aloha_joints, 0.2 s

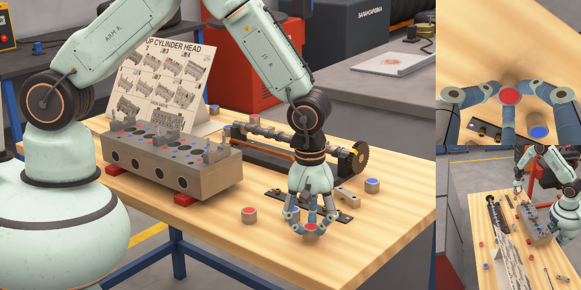R joints 57 40 102 14 33 -158, 254 -428 32, 1 0 -100, 0 100 0, 28, tips 0 -21 146, 19 11 146, -19 12 146. Torso joints 267. Base. Camera -607 -1049 655, 65 66 -38, 69 -72 -6
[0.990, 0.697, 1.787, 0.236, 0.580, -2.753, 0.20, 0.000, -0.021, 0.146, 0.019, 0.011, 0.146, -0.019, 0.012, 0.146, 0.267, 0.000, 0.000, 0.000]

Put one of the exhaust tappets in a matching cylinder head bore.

[0.987, 0.639, 1.812, 0.225, 0.611, -2.737, 0.09, 0.000, 0.004, 0.132, -0.011, -0.006, 0.125, 0.011, -0.006, 0.125, 0.267, 0.000, 0.000, 0.000]
